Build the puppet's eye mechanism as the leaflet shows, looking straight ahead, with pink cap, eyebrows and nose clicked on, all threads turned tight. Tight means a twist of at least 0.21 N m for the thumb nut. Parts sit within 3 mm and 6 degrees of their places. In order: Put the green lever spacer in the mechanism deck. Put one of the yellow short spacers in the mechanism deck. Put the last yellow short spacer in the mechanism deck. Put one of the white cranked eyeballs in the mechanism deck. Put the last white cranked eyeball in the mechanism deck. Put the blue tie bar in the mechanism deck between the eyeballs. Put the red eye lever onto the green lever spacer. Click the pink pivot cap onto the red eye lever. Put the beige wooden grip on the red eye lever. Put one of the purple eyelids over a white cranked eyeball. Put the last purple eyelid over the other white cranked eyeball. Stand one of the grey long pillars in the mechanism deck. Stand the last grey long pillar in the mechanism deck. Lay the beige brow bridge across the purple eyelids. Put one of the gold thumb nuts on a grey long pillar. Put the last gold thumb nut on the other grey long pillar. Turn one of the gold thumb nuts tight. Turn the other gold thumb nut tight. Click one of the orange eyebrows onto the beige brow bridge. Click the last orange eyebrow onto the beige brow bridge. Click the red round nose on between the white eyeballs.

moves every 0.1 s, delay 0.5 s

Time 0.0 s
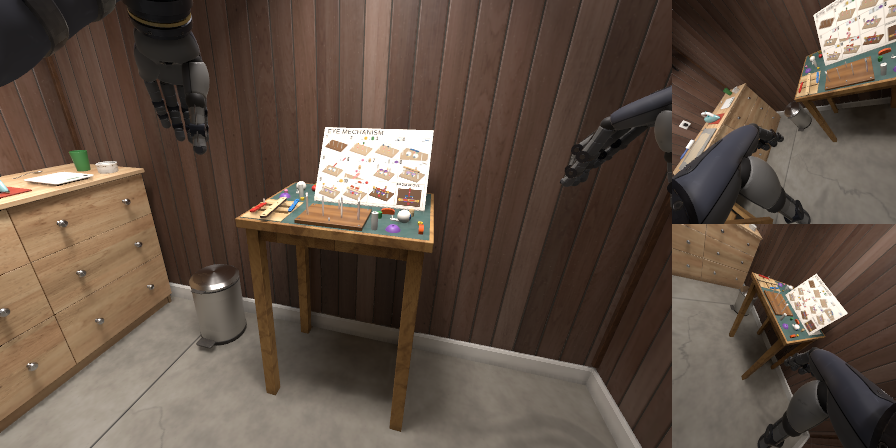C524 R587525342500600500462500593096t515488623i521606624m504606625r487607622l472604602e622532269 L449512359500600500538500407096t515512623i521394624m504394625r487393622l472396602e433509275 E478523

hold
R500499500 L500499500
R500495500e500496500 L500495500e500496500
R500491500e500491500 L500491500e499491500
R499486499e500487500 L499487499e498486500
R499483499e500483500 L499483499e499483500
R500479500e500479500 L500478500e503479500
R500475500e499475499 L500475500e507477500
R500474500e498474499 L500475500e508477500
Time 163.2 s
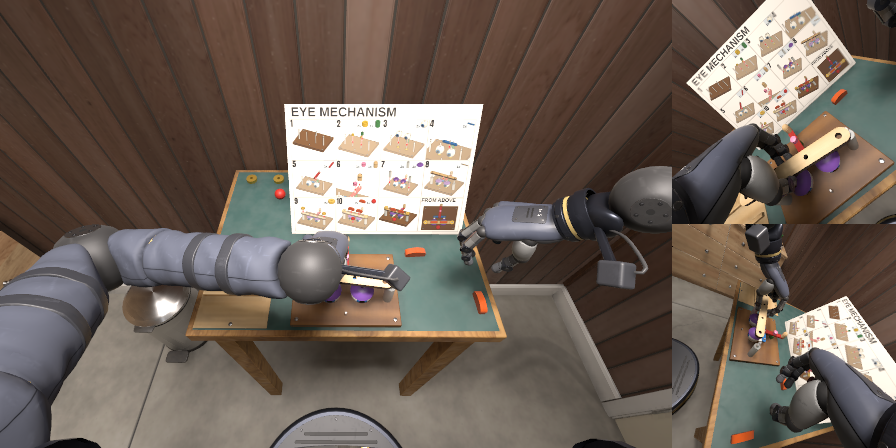C553 R560608316500600500414500551029t515525625i524568625m506569625r490540566l478539559e634553247 L499623318500600500490500401018t515470624i524437625m506437625r490458556l478458551e414588306 E500552

hold
L500500501499500499500
L500501502498499498500
L499503501498499498500
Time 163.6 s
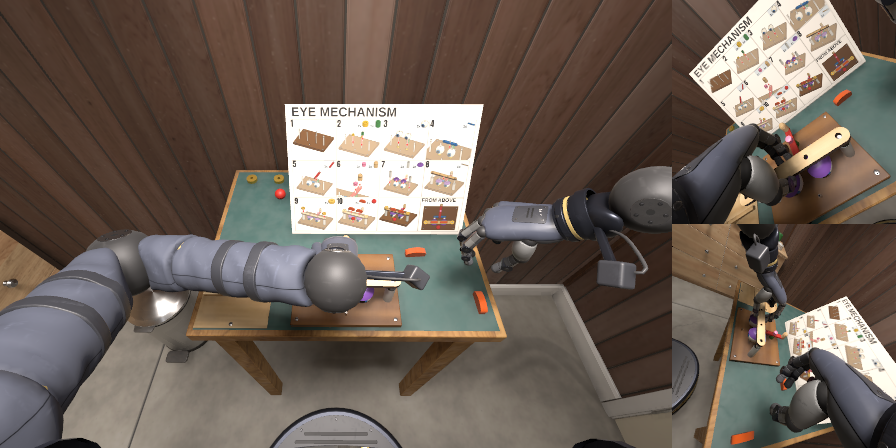C553 R560608316500600500414500551029t515525625i524568625m506569625r490540566l478539559e635553247 L501626318500600500498500400018t515470624i524437625m506437625r490458556l478458551e422592307 E500552

L499504500
L500505500
L500506500
L500506500
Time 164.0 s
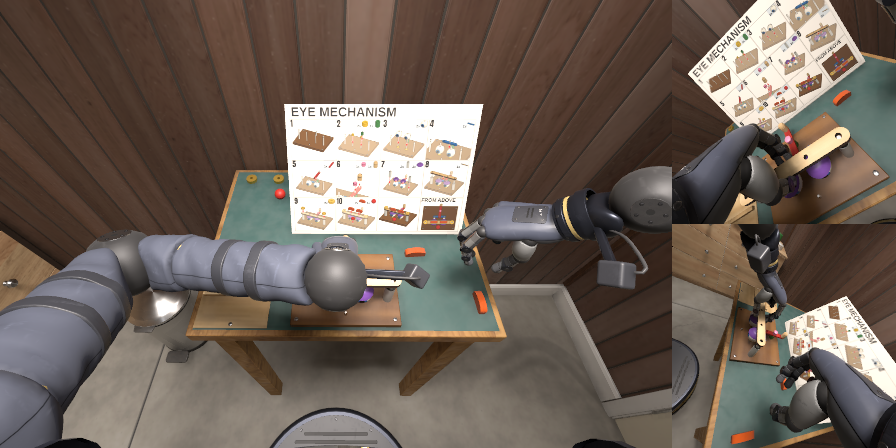C553 R560608316500600500414500551029t515525625i524568625m506569625r490540566l478539559e634553247 L501626318500600499498499400018t515470624i524437625m506437625r490458556l478458551e422592307 E500552

L500506500
L500506500
L499505500
L499505500
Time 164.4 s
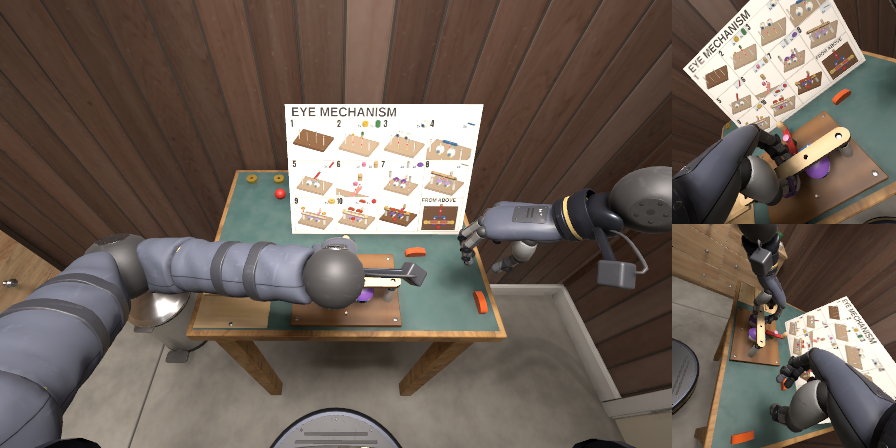C553 R560608316500600500414500551029t515525625i524568625m506569625r490540566l478539559e634553247 L501628318502600497498498400018t515470624i524437625m506437625r490458556l478458551e421593306 E500552

L500504500
hold
hold
Lt503476491i498512496m500511495r500499500
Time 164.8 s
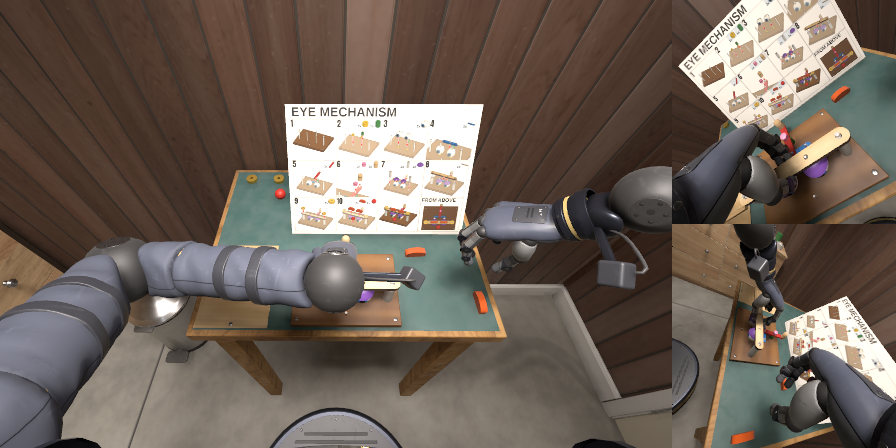C553 R560608316500600500414500551029t515525625i524568625m506569625r490540566l478539559e634553247 L501630318502600497499498400018t515470624i524437625m506437625r490458556l478458551e421594305 E500552

Lt501490497i499505498m500505498
Lt500501500i500499500m500499500r500501500
Lt500502500i500498500m500498500r500501500
Lt500503500i500497500m500497500
Lt500503500i500496500m500496500
Lt500505500i500494500m500494500r500500503l500501503
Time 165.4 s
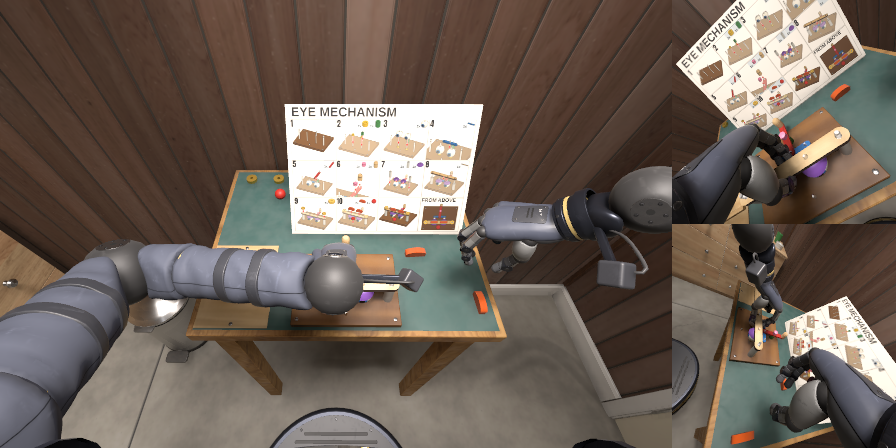C553 R560608316500600500414500551029t515525625i524568625m506569625r490540566l478539559e634553247 L501632318502600498499498400018t515470624i524437625m506437625r490458556l478458551e420594304 E500552

Lr500501504
Lr500501507l501502506
hold
Lr500500504l500500503
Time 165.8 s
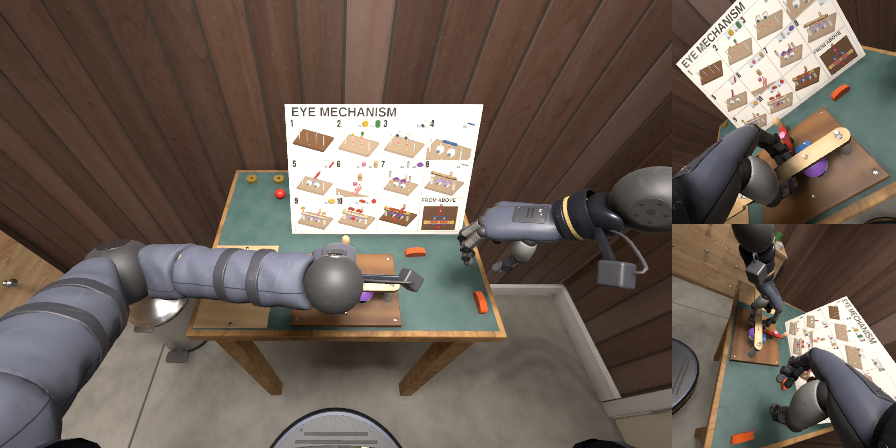C553 R560608316500600500414500551029t515525625i524568625m506569625r490540566l478539559e634553247 L501632318502600498498498400023t515473624i524435625m506435625r490458556l478458551e420594304 E500552

Lr500500502l500500502
Lr500500502l500500502
hold
hold
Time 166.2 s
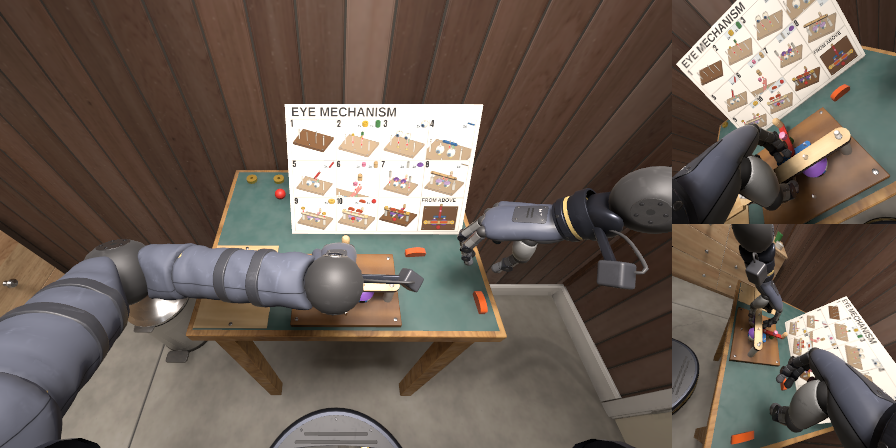C553 R560608316500600500414500551029t515525625i524568625m506569625r490540566l478539559e634553247 L501632318502600498498498400034t515478624i524429625m506429625r490459562l478460556e420594304 E500552

hold
L499499500
L494492499500503500500e491492503
L485483499500507500500
L470481500500513500500
L456482500500519500500
L448483499501523500500
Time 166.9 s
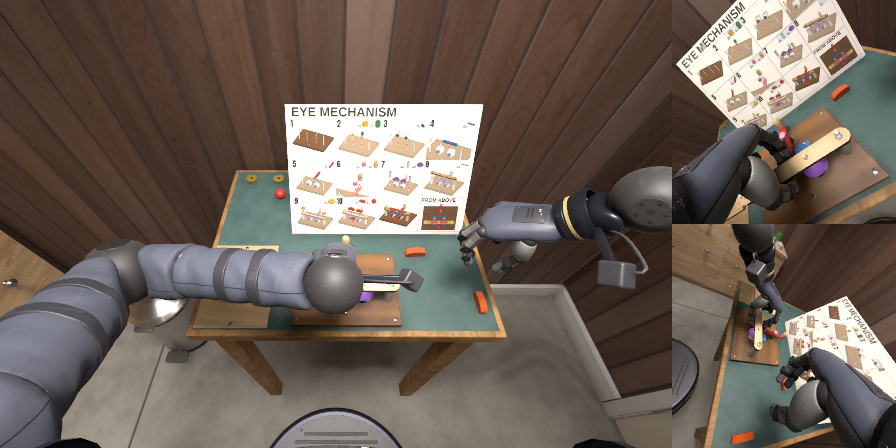C553 R560608316500600500414500551029t515525625i524568625m506569625r490540566l478539559e634553247 L501632318502600498498498400034t515478624i524429625m506429625r490459566l478461559e420594304 E500552

L447484499501523500500e427462463
L448485499500523500500
L448485498500523500500
L448484499500524500500
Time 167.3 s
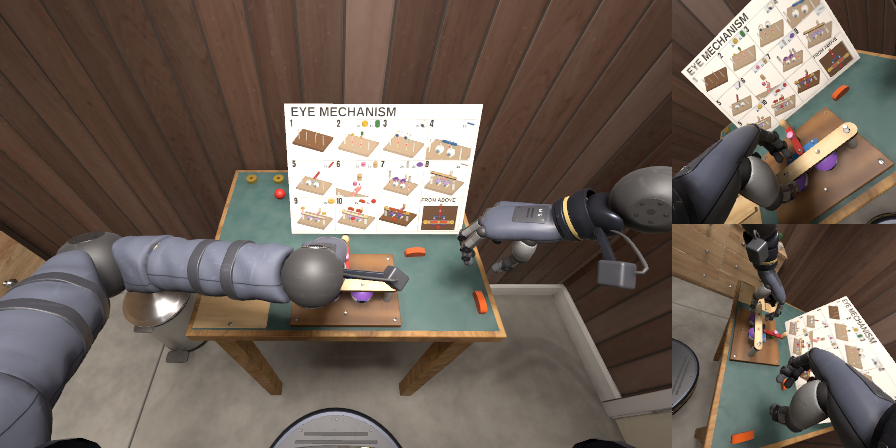C553 R559608316500600500414499551029t515525625i524568625m506569625r490540566l478539559e634553247 L495626318501600497488498401034t515478624i524429625m506429625r490459566l478461559e411589304 E500552

L448484499501524500500
L448485500501523499500
L449485500501522500500
L456486500501520500500
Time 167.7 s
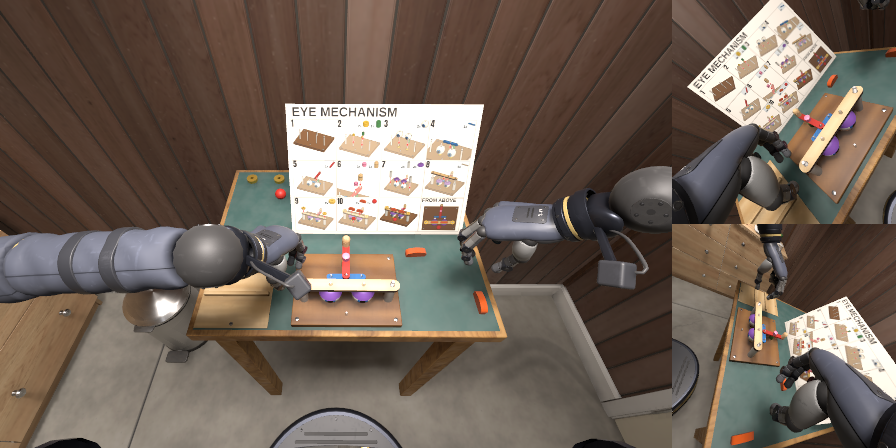C553 R560608316500600500414500551029t515525625i524568625m506569625r490540566l478539559e635553247 L470618318500600498451498413034t515478624i524429625m506429625r490459566l478461559e374570283 E500552

L465489499500517500500
L478493500500511500500
L491498500
hold
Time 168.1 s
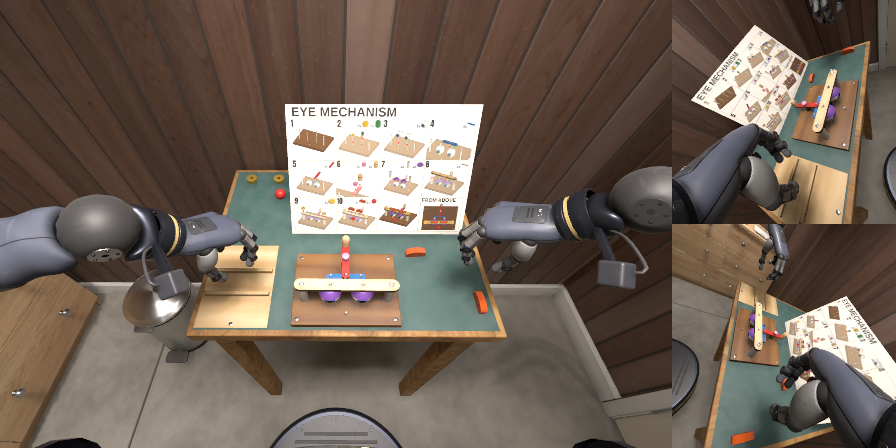C553 R560608316500600500414500551029t515525625i524568625m506569625r490540566l478539559e635553247 L450613318500600499427499431034t515478624i524429625m506429625r490459566l478461559e362558264 E500552

hold
hold
hold
B502500500
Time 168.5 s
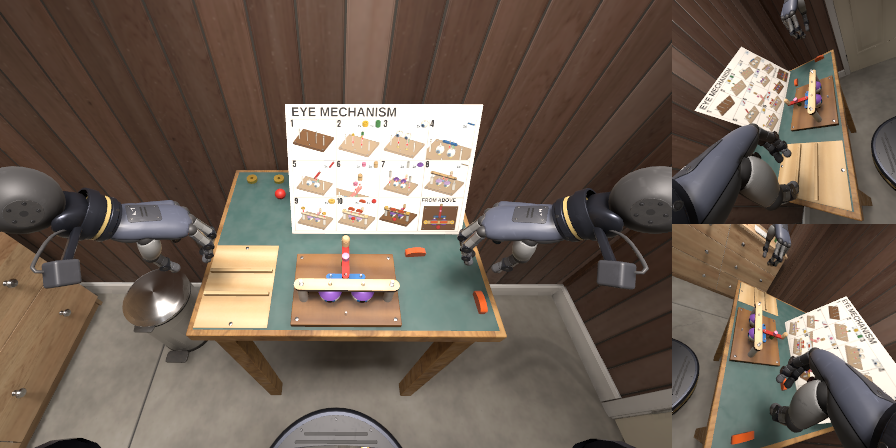C553 R560608316500600500414500551029t515525625i524568625m506569625r490540566l478539559e635553247 L435608318500600501413500450034t515478624i524429625m506429625r490459566l478461559e359552250 E500552

B512500500
B527500500
L500501504 B539500500
B540500500
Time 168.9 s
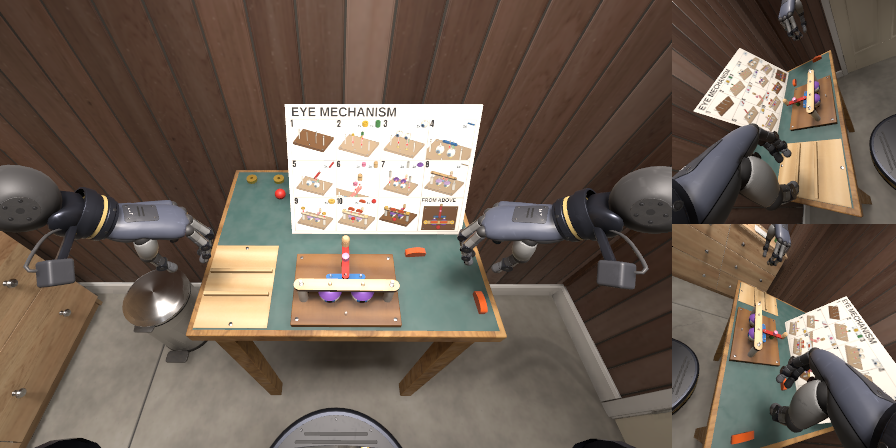C553 R560608316500600500414500551029t515525625i524568625m506569625r490540566l478539559e634553247 L434608318500600500413500451034t515478624i524429625m506429625r490459566l478461559e358552250 E500552

B530500500
B514500500
hold
hold
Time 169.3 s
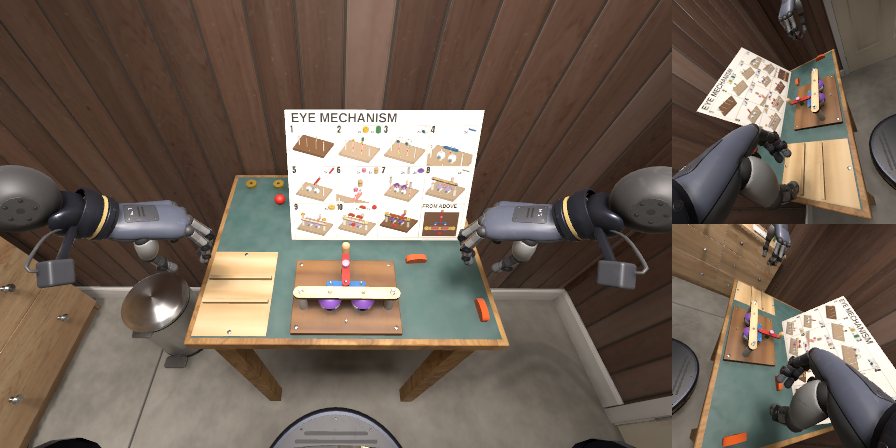C553 R560608316500600501414499551029t515525625i524568625m506569625r490540566l478539559e635553248 L434607318500600501413500451034t515478624i524429625m506429625r490459566l478461559e358552252 E500552

hold
hold
hold
hold
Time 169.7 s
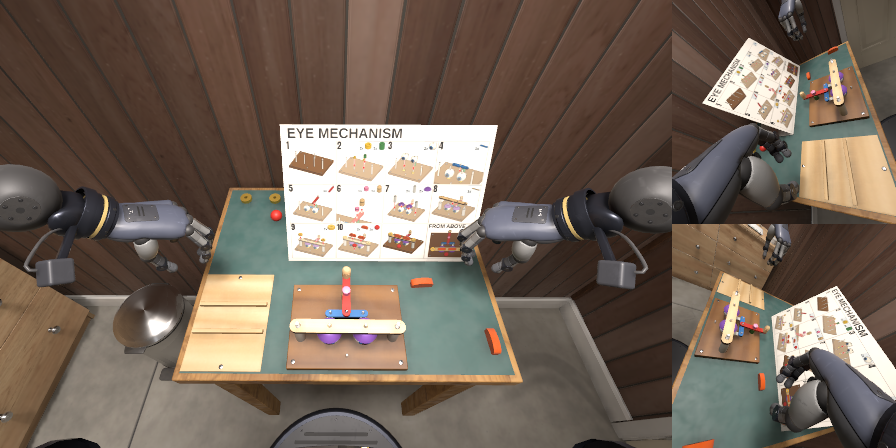C554 R560609315500600499414500551029t515525625i524568625m506569625r490540566l478539559e634553243 L434608317500600499413499451034t515478624i524429625m506429625r490459566l478461559e358552247 E500552

hold
hold
hold
L503498510500499500500t500501500i500498500m500498500
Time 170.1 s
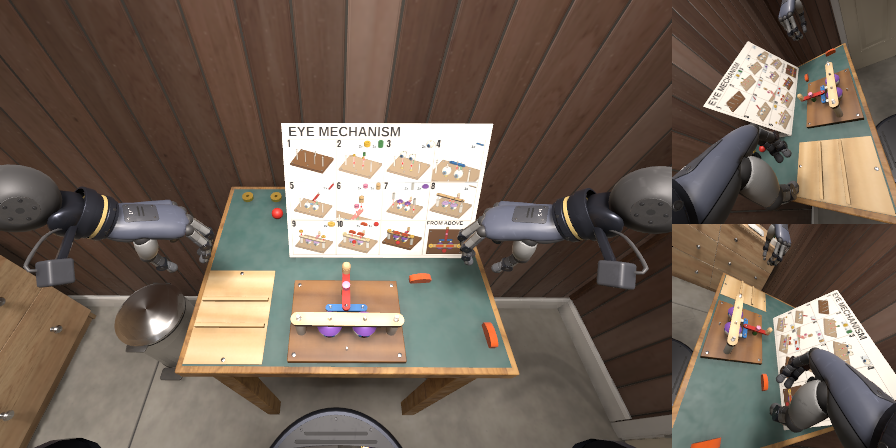C553 R560608316500600500414500551029t515525625i524568625m506569625r490540566l478539559e635553247 L434608318500600500413500451034t515478624i524429625m506429625r490459566l478461559e358552250 E500552

L506497520500498500500
L509505532500496500500m500499500
L512515541500494500500
L514521546500494500500
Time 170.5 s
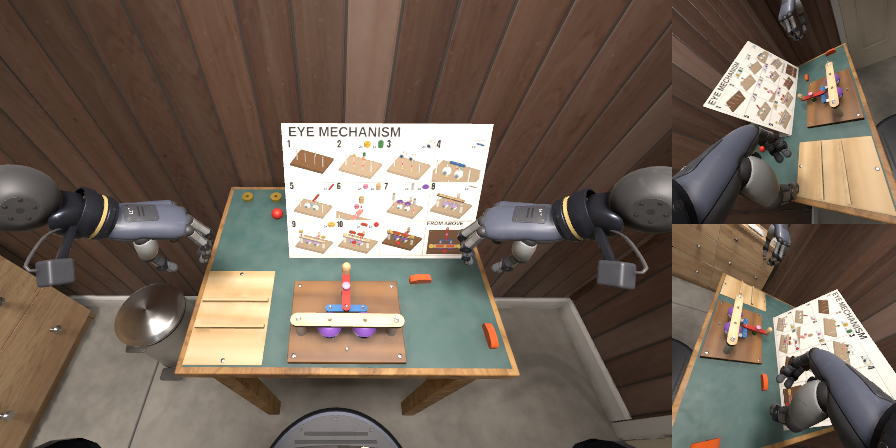C553 R560608316500600501414500551029t515525625i524568625m506569625r490540566l478539559e635553248 L434608318500600501413500451034t515478624i524429625m506429625r490459566l478461559e358552251 E500552

L514522547500494500500
L514522547500493500500
L514522546501493500500e521512537
L514522546501494500500
